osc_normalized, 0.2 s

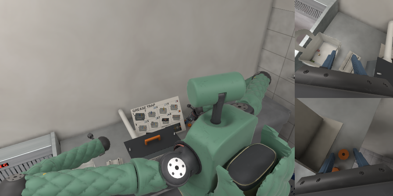R 665 -517 19, 53 20 -82, 35 -94 0, 58. L 637 332 288, 65 -2 -76, -4 -100 0, 50. Base. Camera -331 632 1304, 66 -49 -56, -63 -78 -6

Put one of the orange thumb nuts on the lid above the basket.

[-0.001, 0.002, 0.007, 0.000, 0.000, 0.000, -0.05, -0.007, 0.007, -0.003, 0.000, 0.000, 0.000, 0.10, 0.000, 0.000, 0.000]
